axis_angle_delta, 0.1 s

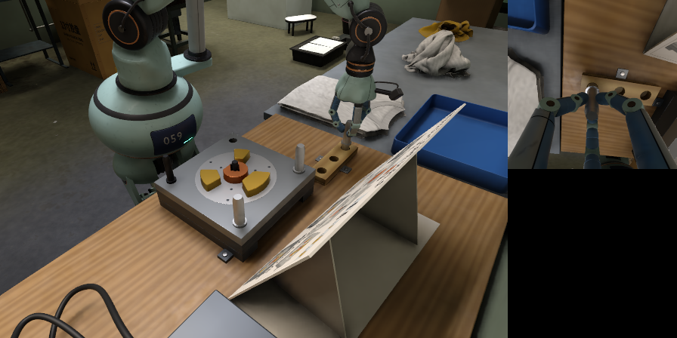R 443 279 79, 0 0 -100, -23 -97 0, 14, tips 0 -15 146, 12 7 146, -13 8 146. Base. Camera 818 -380 533, -58 52 -62, 68 73 -3

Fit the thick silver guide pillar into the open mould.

position: -0.3 -0.4 2.4; gripper: 0.0; thumb: 0.0 1.7 -0.9; index: -2.2 -1.2 -1.5; middle: 2.1 -1.2 -1.4
base: 0.0 0.0 0.0
